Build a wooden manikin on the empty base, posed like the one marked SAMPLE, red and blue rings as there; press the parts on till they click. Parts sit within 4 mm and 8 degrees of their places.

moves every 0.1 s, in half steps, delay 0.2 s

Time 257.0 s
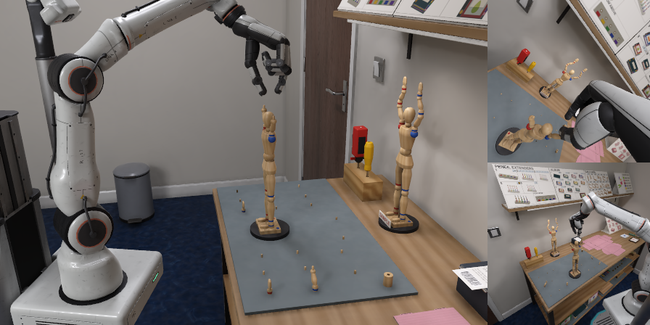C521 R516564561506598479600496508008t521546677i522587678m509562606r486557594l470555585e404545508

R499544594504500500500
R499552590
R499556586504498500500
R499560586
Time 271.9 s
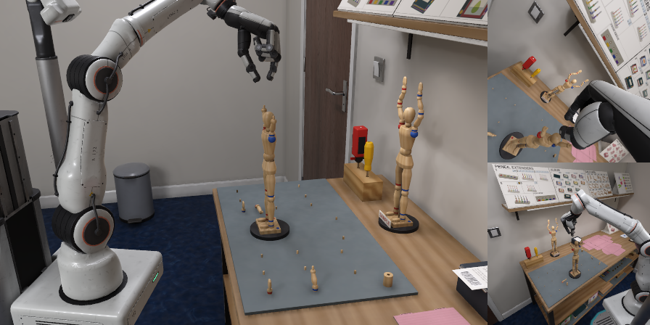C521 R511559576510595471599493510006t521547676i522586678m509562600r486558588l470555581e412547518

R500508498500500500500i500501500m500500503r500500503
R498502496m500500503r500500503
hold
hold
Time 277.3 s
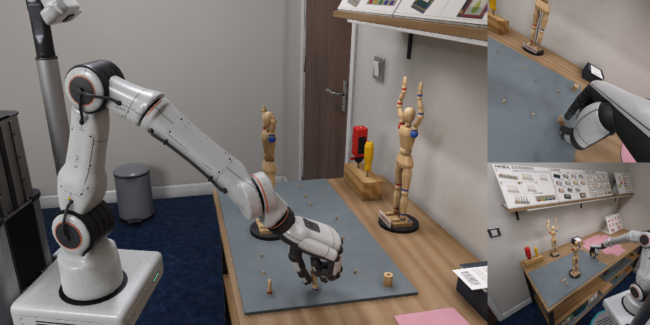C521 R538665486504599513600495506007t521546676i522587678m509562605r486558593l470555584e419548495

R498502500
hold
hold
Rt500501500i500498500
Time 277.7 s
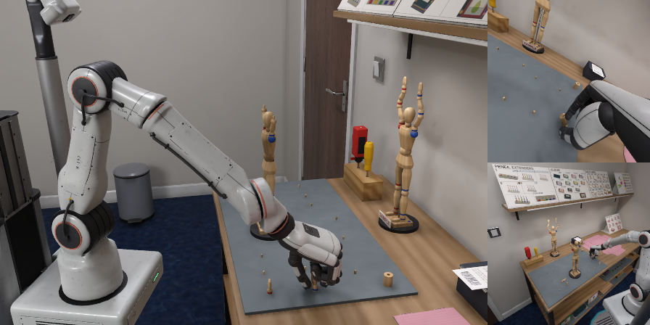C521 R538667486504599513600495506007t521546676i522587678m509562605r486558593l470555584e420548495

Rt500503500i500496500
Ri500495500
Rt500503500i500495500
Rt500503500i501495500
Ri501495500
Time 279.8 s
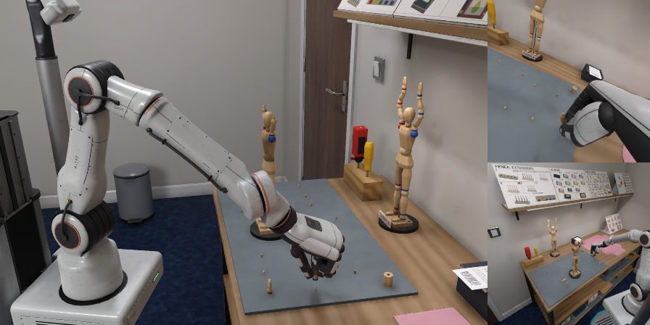C521 R538660485503598522600496506000t522551676i523579678m509563590r486560580l469559573e419548494

R498486504t501509497
R494472510
R490456520i501491497
R488444530502498500500
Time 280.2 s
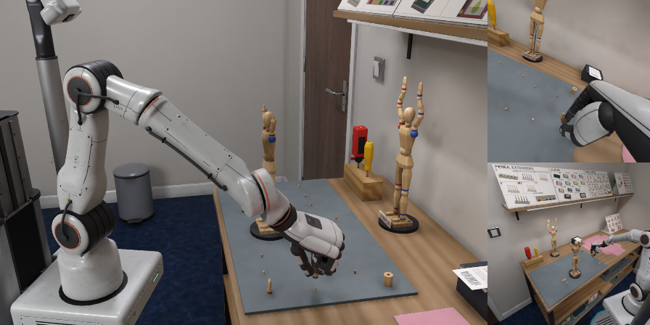C521 R538658486503598522600496506000t522551676i523579678m509564589r486561580l469560572e418548494

R484428540
R480416548
R478410552
R480408554502498502500
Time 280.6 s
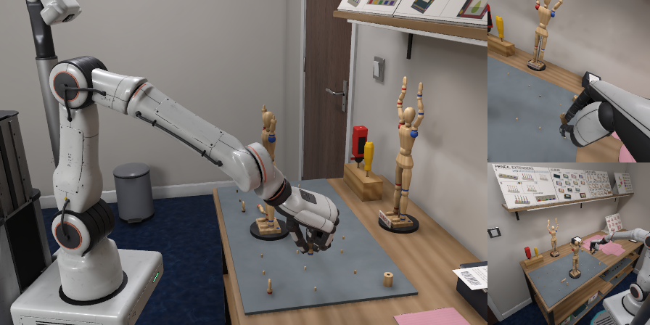C521 R535644493503597523600496506000t522551676i523578678m509564589r486561580l469560572e410546498

R480408554504498502500
R480410554
R478410554504498502500
R478410556
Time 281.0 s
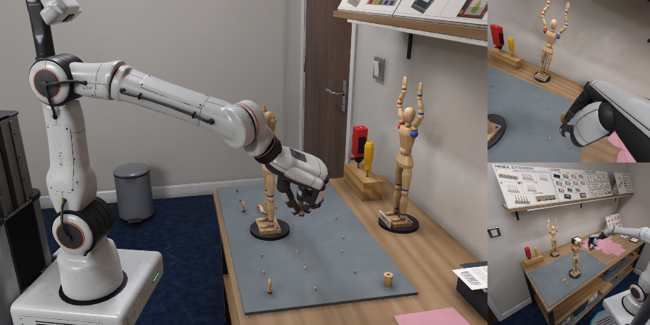C521 R531624505503597523600495506000t522551676i523578678m509564589r486561580l469560572e398545502

R478408556
R478408556504498502500
R478410556
R480412556
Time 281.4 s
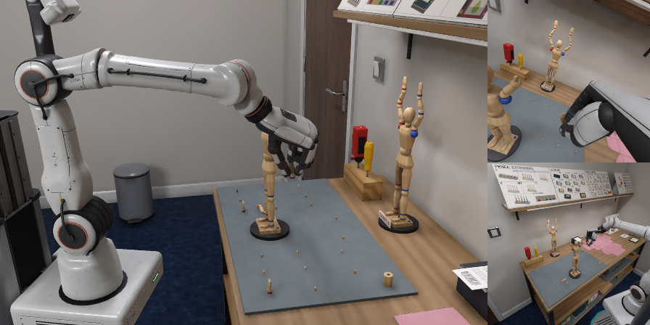C521 R526604517503597525600496507000t522551676i523578678m509564589r486561580l469560572e390545503

R480414556502496502500
R478414556504496500500
R480424550
R482434546
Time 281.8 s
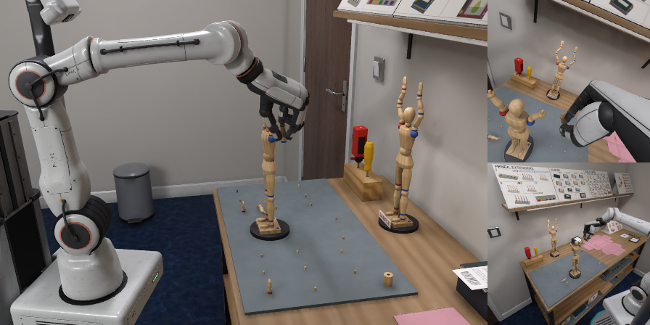C521 R522585530502597526600496508000t522551676i523578678m509564589r486561580l469560572e387545502

R486448540
R488458534502498502500
R490476526
R492492520
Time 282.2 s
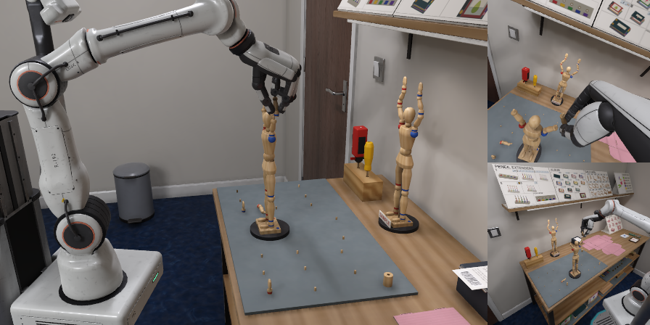C521 R518572540502596527600496508000t522551676i523578678m509564589r486561580l469560572e387545501

R494508510502500500500
R498512502
R498508498
R498502498502500500500
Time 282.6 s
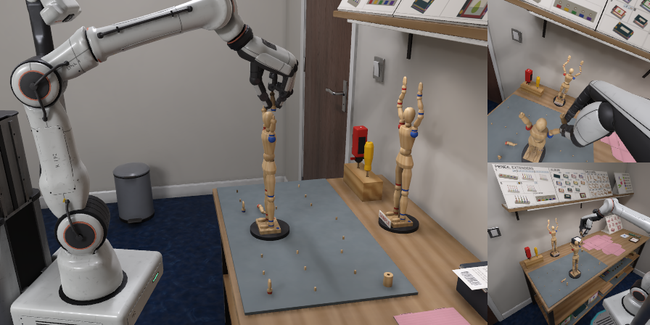C521 R517571544501596527600496508000t522551676i523578678m509564589r486561580l469560572e387545500

hold
hold
R500504498500498500500
R502508498498496500500
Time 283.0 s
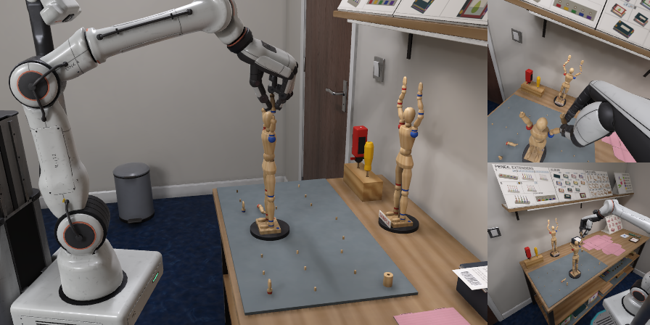C521 R517572544501596528600496508000t522551676i523578678m509564589r486561580l469560572e387545500

R502510500
R500508500
R498508498
R498508498
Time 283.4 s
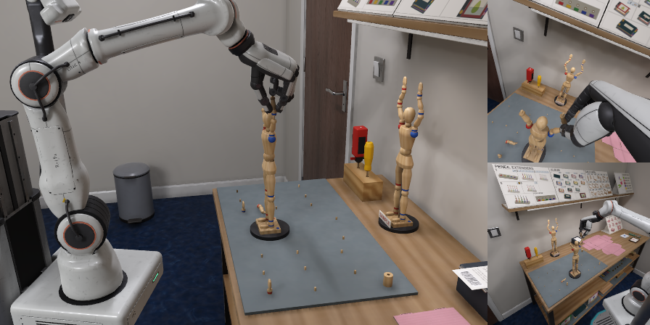C521 R517574544501596527599497510000t522551676i523578678m509564589r486561580l469560572e387545500

R498504498
hold
hold
R498502498t502515495i503486495m500499501l501499501
Rt502521493i503480492
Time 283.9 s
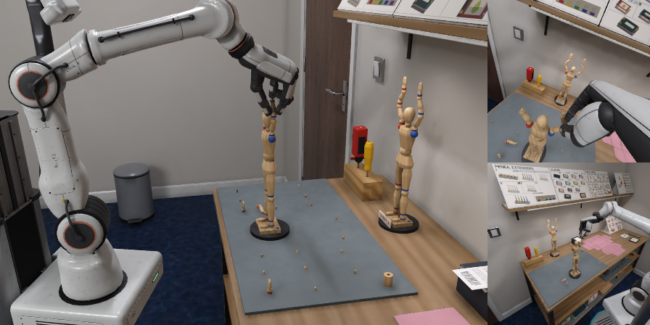C521 R517575544501596527599496510000t522551676i523578678m509564589r486561580l469560572e387545500

R500502498500502500500l501500500
R500504498i504479492m500500499
R500510500
R498512502
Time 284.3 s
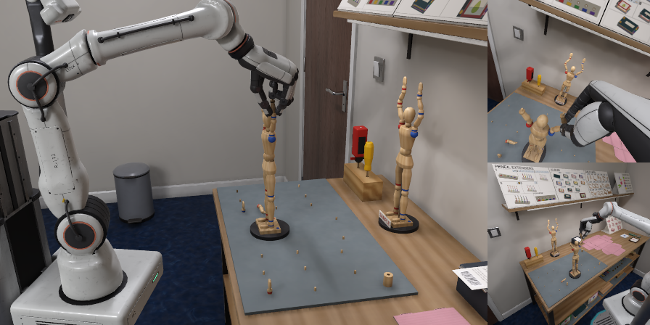C521 R517576544501596527599496509000t522553676i523578678m509564590r486561580l469559573e386545500

R498518502
R500524502
hold
hold
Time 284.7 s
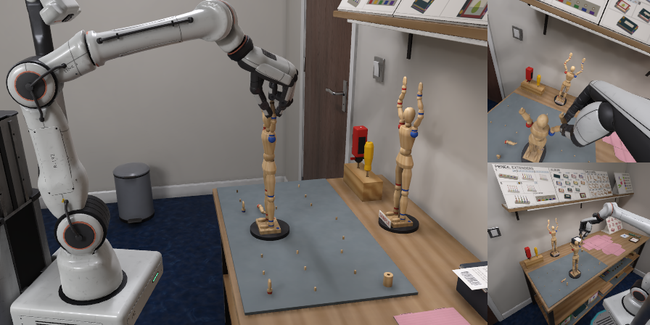C521 R517577544502596527599496509000t522552676i524578678m509564589r486561580l469559573e386545500

R500514502
R500508500
R500502500
R500498498
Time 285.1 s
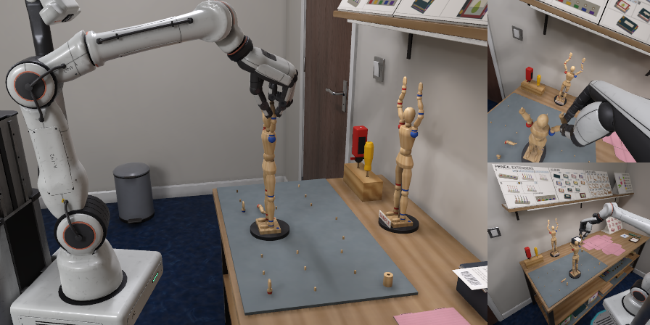C521 R517577544502596528600496509000t522552676i524578678m509564589r486561580l469559573e386545500

R500496498
Rt501517494i502482493r499500499
Rt501511497i501489496m500501499l500500499
Rt501510497
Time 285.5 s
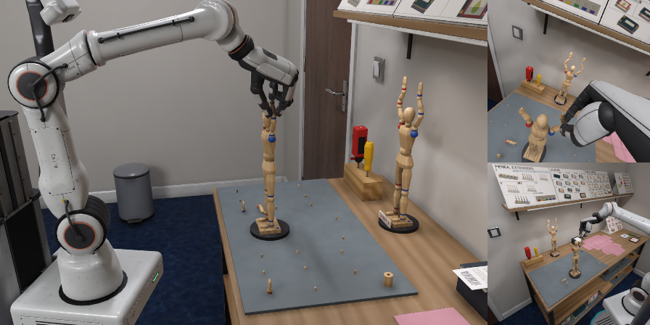C521 R517576544501596527600497509000t522552676i523578678m509564589r486561580l469559572e386545500

Rt501508498i501492497
Rt500503499i500497499m500499501l501500500
R498500498t500500499i500501500
Rt500499500i500501500
Rt500499500i500502500l500500501
Rt500498500
Rt500496500i499507500m500499502r500499502l501499502
Rt501496500m500499507r500499505l501498505
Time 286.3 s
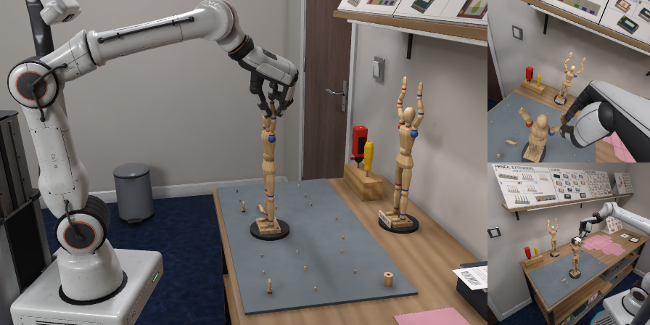C521 R517576544501596527600496509001t521549676i523580678m510564589r485561579l468559572e386545500

Rt500498500m500499505r500499504l502497507
Rm499499510r501498508l501499504
Rr500499505l500500502
Rm499500507r500501505l500500502
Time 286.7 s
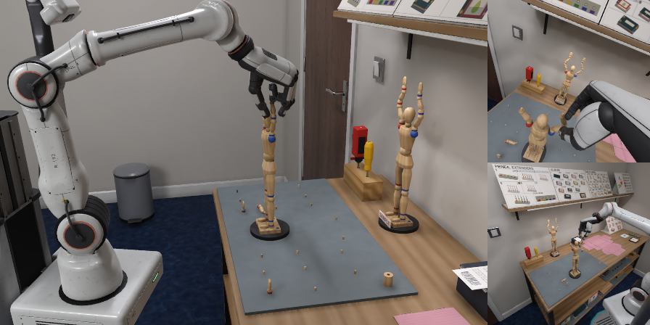C521 R517576544501596527600496509007t521546676i522587678m510562595r485559585l469556578e386545500

Rr500500503
Rm500500503r500500503l501500502
Rr500499502l501500502
Rr500499502l501500502
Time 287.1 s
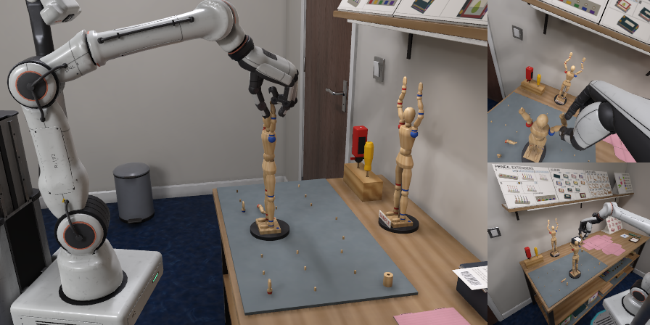C521 R517577544501596527600496509007t521546676i522587678m509561604r486558591l469557581e386545500

Rl500500502
R500496500l500499502
R500486500
R498474498l501499501
R498456498
R498442498
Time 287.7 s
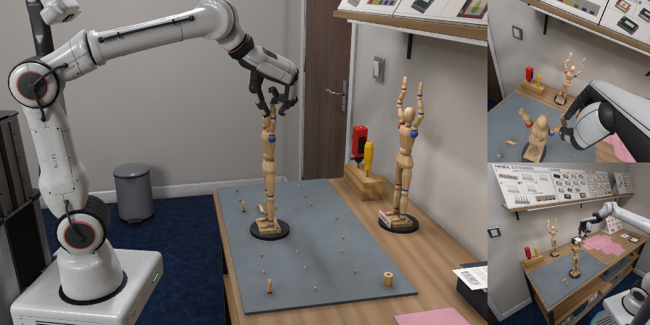C521 R517575544501596527600496509007t521546676i522587678m509561605r486557593l469556584e387545500

R494442498t501502500i500496499m500500499l500500499
R490450500498500500500t501501501i500499500m500501500l501500500
R476466506496500500500t501503499i501496499m500500499
R460482512494500500500t500499500i500502500m500500501
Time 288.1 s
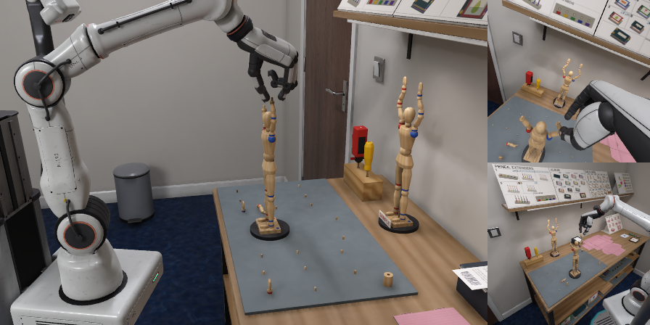C521 R517564544501596527600496509006t521546676i522586678m509561605r486557593l470555584e390545501

R444506520494500498500
R436530533492500498500
R434550543490500500500
R440564548490500500500
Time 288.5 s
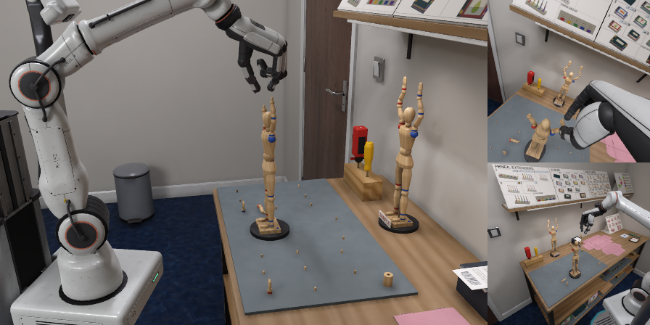C521 R509561547502597524600496509006t522547676i523586678m509562606r486557594l470555584e385546499

R450572552490500500500
R458578556488500500500
R468584560488500500500
R478586560488500500500
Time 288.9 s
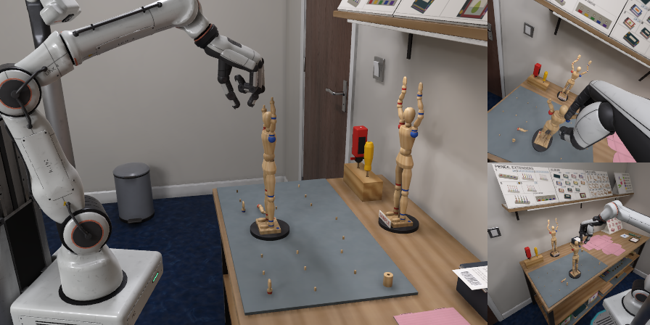C521 R496574557503599516600495508007t521546676i522586678m509562606r486557594l470555584e377548490

R486588558488500500500
R490588556490500498500
R496592556490500498500
R500590552490500500500
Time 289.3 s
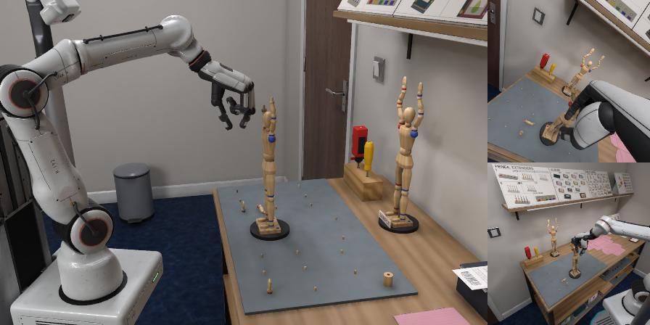C521 R491593570505600505600495508007t521546676i522586678m509562606r486557594l470555584e382547487

R504592550492500500500
R506594546492500498500
R508594540492500498500
R510596534494500498500
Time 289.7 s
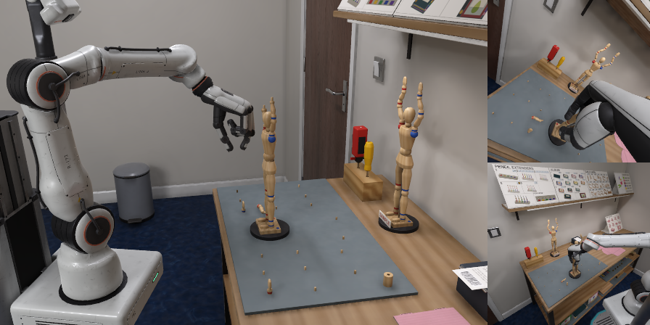C521 R491614582505600497600495508007t521546676i522586678m509562606r486557594l470555584e391545494

R510594528496500498500
R508592520496500500500
R506582514496500500500
R504568508498500498500
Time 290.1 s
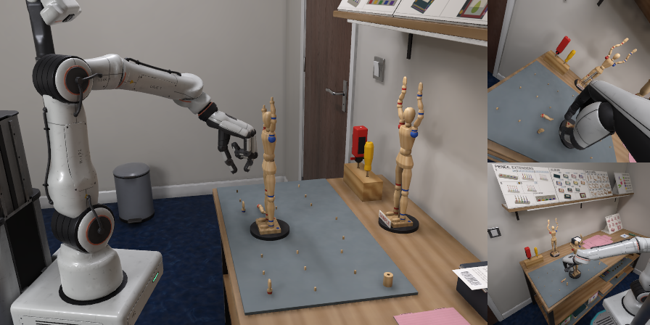C521 R493635590507599490599494508007t521546676i522586678m509562606r486557594l470555584e400545506

R502556504
R502544500500500498500
R500530498
R500518498
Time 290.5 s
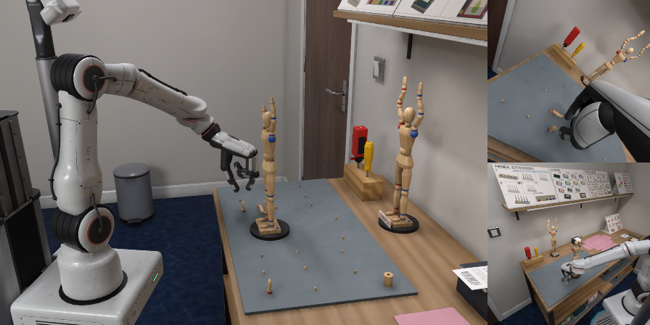C521 R494651592507599487599494509007t521546676i522586678m509562606r486557594l470555584e405546514

R500508498
hold
hold
hold
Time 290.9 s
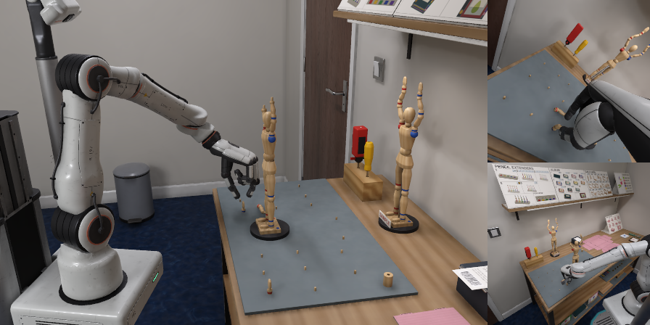C521 R494657592507599487599494509007t521546676i522586678m509562606r486557594l470555584e406546516

R500506498
R500518498
R500530498498500500500
R500534498
R500532498500500500500
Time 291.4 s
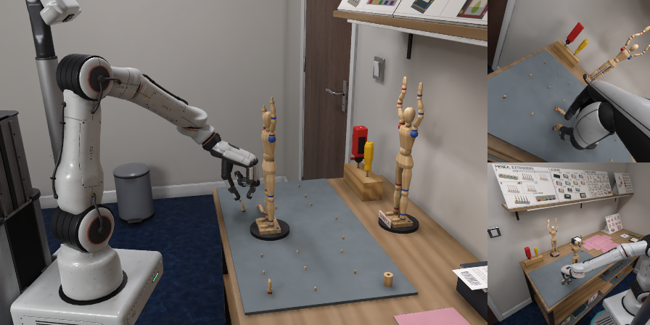C521 R494658592507599487599494509007t521546676i522586678m509562606r486557594l470555584e407546517

R498526498
R498516498
R500508498
hold
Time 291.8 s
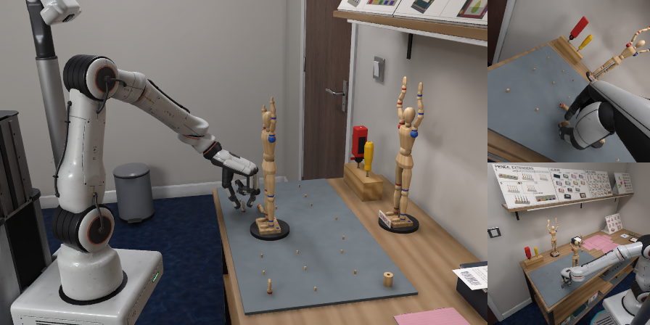C521 R494666592507599486599494508007t521546676i522586678m509562606r486557594l470555584e409547520

hold
Rt500502500i500499500
Rt500504500i500497500
Rt500504500
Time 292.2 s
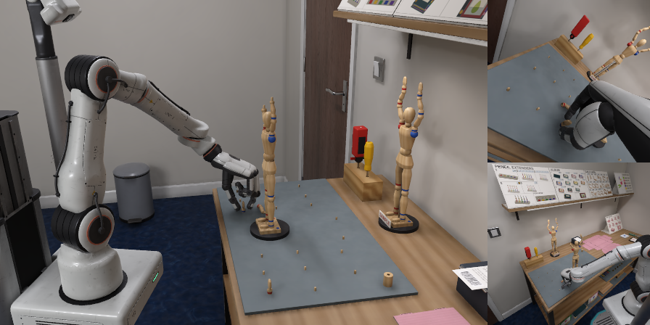C521 R494667592507599486599494508007t521546676i523586678m509562606r486557594l470555584e410547521

Rt500504500i500497500
Rt500503500i500497500
Rt500503500i500497500
Rt499503500i500497500
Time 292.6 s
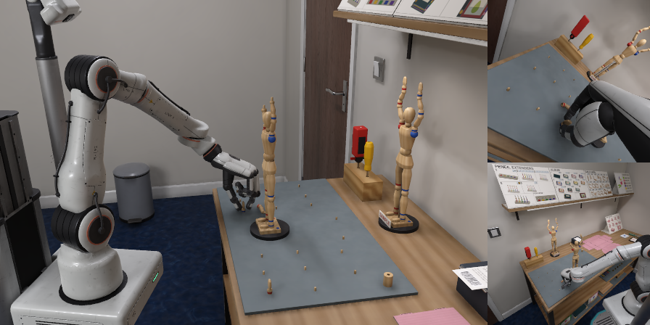C521 R494667592507599486599494508000t522551676i523583678m509562606r486557594l470555584e409547521

Rt499501500i500497500
Rt500499500i500496500
Ri500496500
Rt500503499i500499499m500500499
